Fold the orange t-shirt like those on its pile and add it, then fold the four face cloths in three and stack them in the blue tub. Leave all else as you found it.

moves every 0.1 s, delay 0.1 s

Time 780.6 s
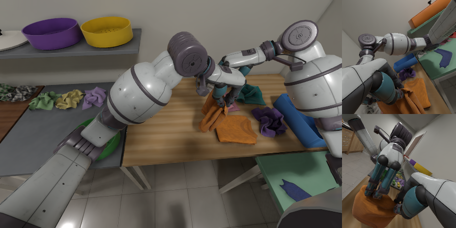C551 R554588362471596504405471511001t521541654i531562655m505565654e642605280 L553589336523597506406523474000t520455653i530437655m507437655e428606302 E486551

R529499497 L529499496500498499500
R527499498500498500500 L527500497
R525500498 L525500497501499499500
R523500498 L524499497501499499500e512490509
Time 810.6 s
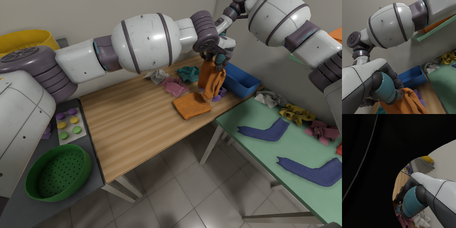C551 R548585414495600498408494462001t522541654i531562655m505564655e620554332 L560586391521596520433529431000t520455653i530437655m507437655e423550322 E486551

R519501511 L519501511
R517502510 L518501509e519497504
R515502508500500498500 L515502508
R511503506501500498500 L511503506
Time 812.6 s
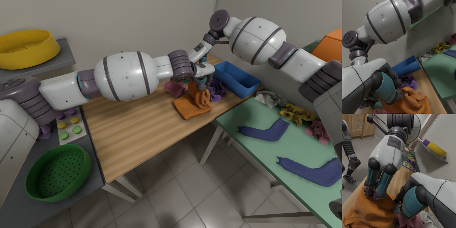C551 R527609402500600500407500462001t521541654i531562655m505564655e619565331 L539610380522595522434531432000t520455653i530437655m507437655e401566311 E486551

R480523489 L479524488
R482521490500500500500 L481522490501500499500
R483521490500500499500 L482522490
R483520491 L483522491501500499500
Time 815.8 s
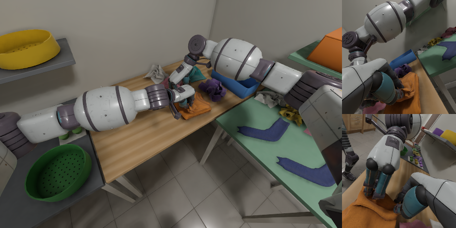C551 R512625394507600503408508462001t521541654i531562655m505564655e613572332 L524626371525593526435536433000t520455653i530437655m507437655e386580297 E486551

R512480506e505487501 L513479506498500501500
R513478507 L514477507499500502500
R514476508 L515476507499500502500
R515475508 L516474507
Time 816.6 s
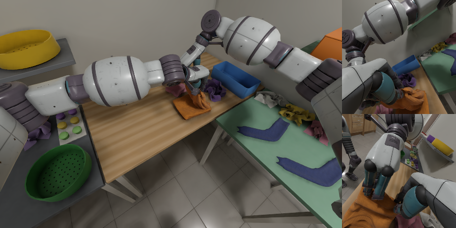C551 R525604401507600503408508462001t521541654i531562655m505564655e618562332 L537605378522595523433531432000t520455653i530437655m507437655e398563310 E486551

R519471510 L519471510
R521473512e503484501 L521472511
R523476513 L523476512499500500500
R525479514 L526478513
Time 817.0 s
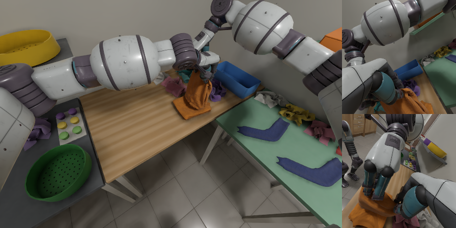C551 R533592406507600503408508462001t521541654i531562655m505564655e619556332 L546594383521595521433530432000t520455653i530437655m507437655e408555316 E486551

R528482515 L528481515e529485513
R530483517 L530483516e530487512
R530485517 L531485516e532489511
R528489515 L529488515e533492510
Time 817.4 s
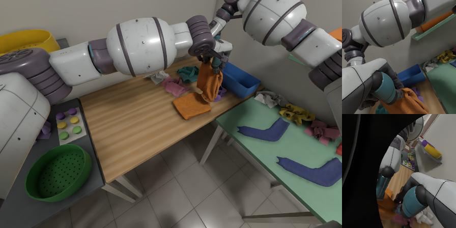C551 R546585412507600503408507462001t521541654i531562655m505564655e620552332 L558586389521596520433529432000t520455653i530437655m507437655e421549321 E486551

R525493514 L526492514e528494507
R522496513 L522496512
R519498511 L519499510
R516501509 L516501508
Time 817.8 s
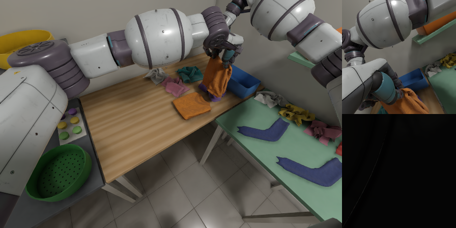C551 R555583418507600503408507462001t521541654i531562655m505564655e620551333 L568584394521596520433529432000t520455653i530437655m507437655e431548324 E486551

R514501507 L514501507e515493503
R512501506 L512502507e513488503
R510501506 L511502506e511487502
R509503505 L509503504e510491502
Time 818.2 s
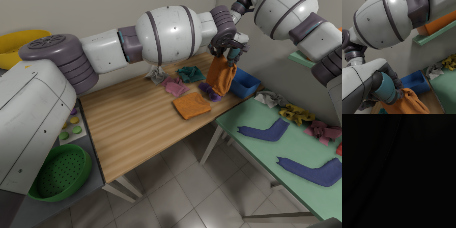C551 R561584420507600503408507462001t521541654i531562655m505564655e619550333 L573585397521596520433529432000t520455653i530437655m507437655e438544325 E486551

R508503505 L507502505
R507504504 L507504504
R506503504 L507504504
R505503503 L505504502
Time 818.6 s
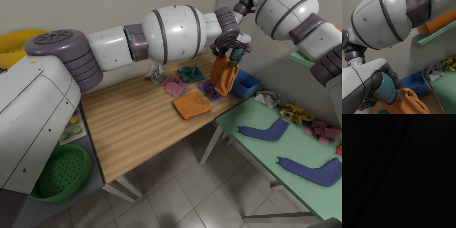C551 R564585422507600503408508462001t521541654i531562655m505564655e619550333 L577586399521596521433529432000t520455653i530437655m507437655e441543326 E486551

R503502502 L503502501
hold
hold
hold
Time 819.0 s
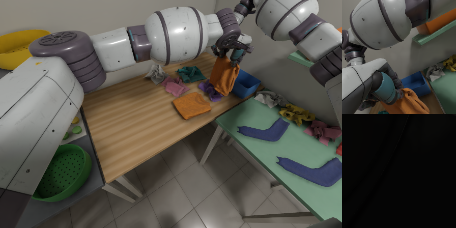C551 R565585423507600503408508462001t521541654i531562655m505564655e619550333 L577586400521596521433529432000t520455653i530437655m507437655e442543326 E486551

hold
hold
hold
hold
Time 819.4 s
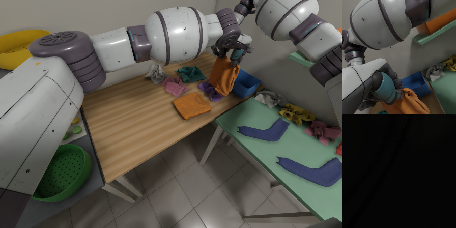C551 R565585423507600503408508462001t521541654i531562655m505564655e619550333 L577586400521596521433530432000t520455653i530437655m507437655e442543326 E486551

hold
R500503500 L500504499
R500507500 L500508499
R499510500 L500510500
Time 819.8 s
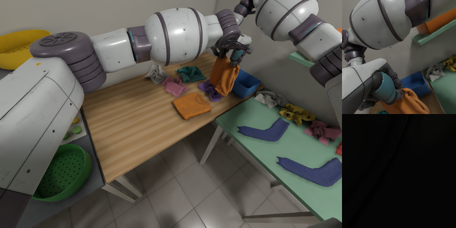C551 R565587423507600503408508462001t521541654i531562655m505564655e619551333 L577588399521596521433529432000t520455653i530437655m507437655e442545326 E486551

R499510500e501501499 L499510500
R499511500e501501499 L499511500
R499511499 L499512499
R498514499 L499513498
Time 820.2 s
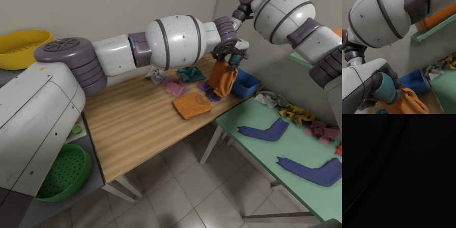C551 R564592423507600503408508462001t521541654i531562655m505564655e619552333 L577593399521596521433530432000t520455653i530437655m507437655e442548326 E486551

R498514499 L498514499
R497514499 L496514499e497505500
R496515498 L495515498
R491515495 L491515495
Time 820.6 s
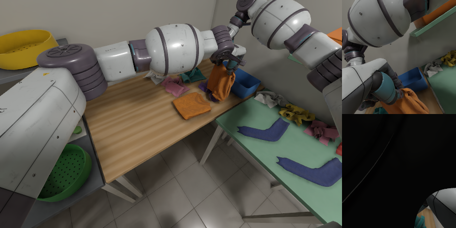C551 R563598422507600503408508462001t521541654i531562655m505564655e620555332 L576598399521596521433530432000t520455653i530437655m507437655e440550325 E486551

R487515493 L487516492500500500500
R484514491 L483514491
R482512491e502504498 L482512490
R482508490 L482508490
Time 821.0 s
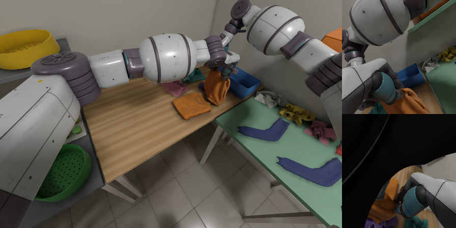C551 R557604418507600503408508462001t521541654i531562655m505564655e621558331 L569604395521595521433530432000t520455653i530437655m507437655e433555323 E486551

R483505490 L483506490
R483503491 L484503491e482499496
R483503491 L483503491
R484503492 L484502491
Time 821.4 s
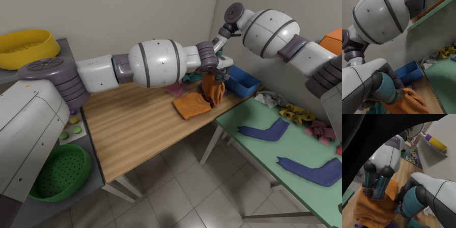C551 R549606414507600503408508462001t521541654i531562655m505564655e621560331 L562606391521595522433530432000t520455653i530437655m507437655e425556322 E486551

R486503492 L485504492
R486502493 L487503493
R488502494 L488503494
R489502494 L490502493
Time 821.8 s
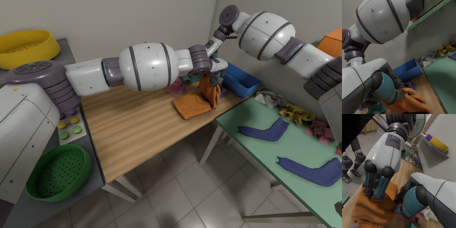C551 R544607411507600503408508462001t521541654i531562655m505564655e620561331 L556608388521595521433530432000t520455653i530437655m507437655e419558320 E486551

R491502495 L490502495
R492502496 L492502495e491498498
R492501496 L493502496
R493501497 L493501497
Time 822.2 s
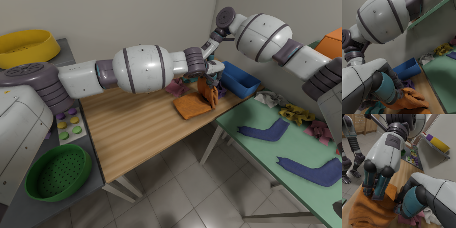C551 R540607409507600503408508462001t521541654i531562655m505564655e620562330 L553608386521595521433530432000t520455653i530437655m507437655e415558318 E486551

R494501497 L494501497
L497501497
hold
L500500500
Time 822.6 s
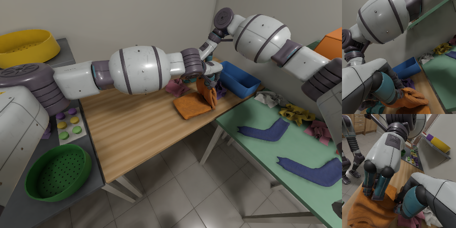C551 R539608408507600503408508462001t521541654i531562655m505564655e620562330 L551608385521595521433530432000t520455653i530437655m507437655e413558318 E486551

hold
hold
hold
hold
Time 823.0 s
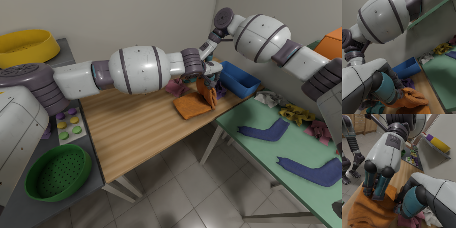C551 R539608408507600503408508462001t521541654i531562655m505564655e620562330 L551608385521595521433530432000t520455653i530437655m507437655e413558318 E486551

R497500499e499496502 L497500498
R494500497 L494500496
R492500496 L492500496
R491501495 L491500495
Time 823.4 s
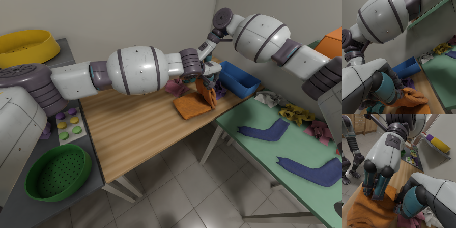C551 R537608407507600503408508462001t521541654i531562655m505564655e620562331 L549609384521595521433530432000t520455653i530437655m507437655e411558317 E486551

R490500495 L491500495
R490500495 L491501495
R489501494 L489502494
R488502493 L487502493
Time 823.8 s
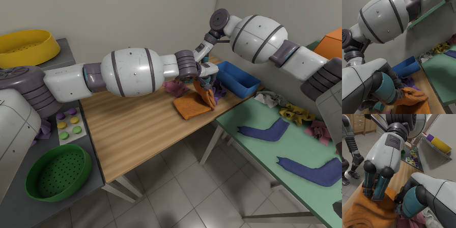C551 R532608405507600503408508462001t521541654i531562655m505564655e619562331 L545609382521595521433530432000t520455653i530437655m507437655e406559315 E486551

R486503493 L486503492e486500494
R485505492 L485505492e485501493
R484509492 L484509491501500499500e484506491
R484512492 L484513491
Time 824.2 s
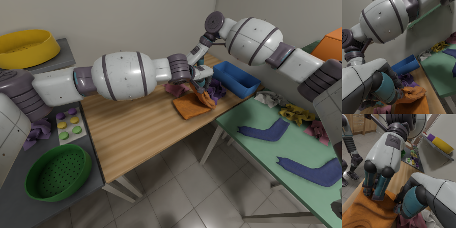C551 R526610402507600503408508462001t521541654i531562655m505564655e618564331 L539611379521595522433531432000t520455653i530437655m507437655e400560312 E486551

R484515491 L483516491501500499500
R483517491 L483517491501500499500
R483519491 L483519490501500499500
R484518491e495506501 L484519491501500499500
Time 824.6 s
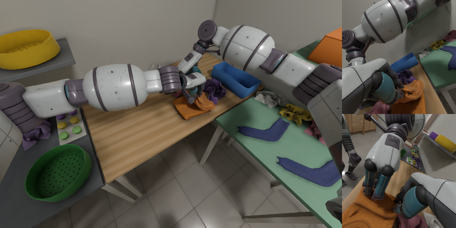C551 R519617398507600503408508462001t521541654i531562655m505564655e616568332 L531618375523594524434533433000t520455653i530437655m507437655e393567306 E486551

R485519492e495506501 L485520491
R486519493e495507501 L485520492501500499500
R488519493 L487519493
R489516494 L488517494501500499500
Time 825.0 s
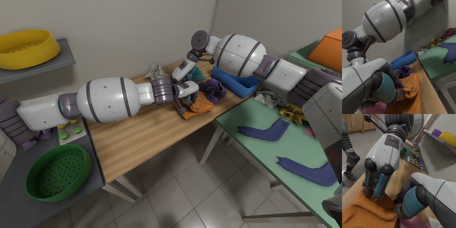C551 R513625395507600503408508462001t521541654i531562655m505564655e614571332 L525626371524594525434535433000t520455653i530437655m507437655e387574300 E486551

R490514495 L491513495501500499500
R491514495 L491514494501500499500
R493512496 L492512496501500499500
R494510496 L494512496
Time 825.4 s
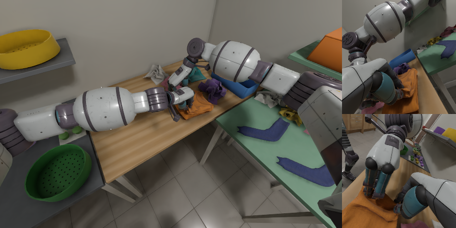C551 R509631393507600503408508462001t521541654i531562655m505564655e612574332 L522632369526593527435537434000t520455653i530437655m507437655e384579295 E486551

R495509497 L495509497501500499500e495505494
R496508498 L495508497e495505494
R496507498 L495508498e496506494
R496506498 L497507498500500499500e498506495
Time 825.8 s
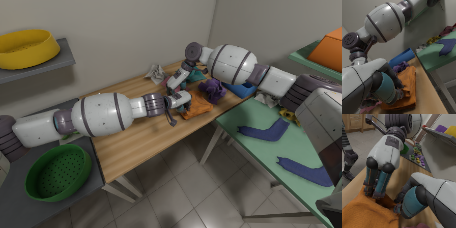C551 R507634391507600503408508462001t521541654i531562655m505564655e611576332 L520635368527592527435538434000t520455653i530437655m507437655e382582293 E486551

hold
hold
R500500500 L500500500
hold
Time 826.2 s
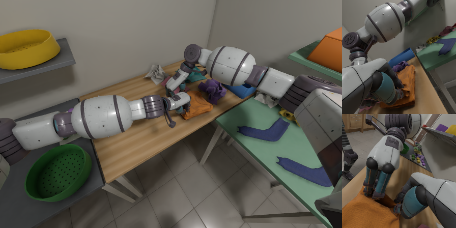C551 R507635391507600503408508462001t521541654i531562655m505564655e611576332 L519636368527592528436539434000t520455653i530437655m507437655e382583292 E486551

hold
Rt504539484
R499500500t503529489i498486493m501495496 L499501500t504476490i499515493m500504496
Rt501508496i499506499m500509499 L499501499t502496498i500493500m499491499
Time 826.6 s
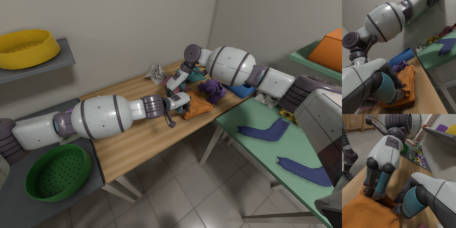C551 R507635391507600503408508462001t521541654i530562655m505564655e611576332 L519636368527592528436539434000t520455653i531437655m507436655e381583292 E486551

R498501499t500493499i499518500m500514500 L499500499t501510500i499483500m499486500
Rt500489500i500519500m500516500 L499500499500500501500t501514501i498480500m499483500
R498500499t500487501i500517499m501514500 L498500499t501516502i498483499m500485501
R498500499t500494501i500507500m500507500 L498500499t500507501i500493500m500493501
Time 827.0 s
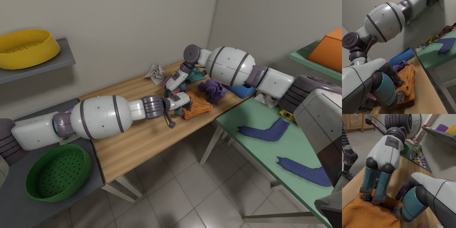C551 R506636391507600503408508462028t521534653i530583655m506582654e610576332 L519637367527592528435538434028t521466653i530417655m506418654e381582292 E486551

R497500499t500499500i500501500m500502500 L497500499499500500500t500501500i500499500
R497500498m500499500 L496500499m500501500
R496500498i500498500 L496499498499500501500i500501500
R496498498m500499500 L496498497499500502500i500501500
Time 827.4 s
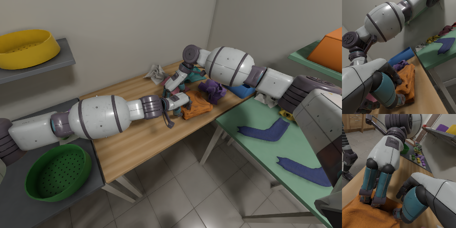C551 R505636390507600503408508462031t521532653i530584655m506584654e610577332 L517637367526593527435537434031t521468653i530416655m506417655e380581291 E486551

R495495498499500501500 L495495498498500503500
R494490497499500502500 L493489497496500503500
R492484497499501502500 L491482496495499504500
R488476501499507503500e500491503 L486474496496493504500e492476503
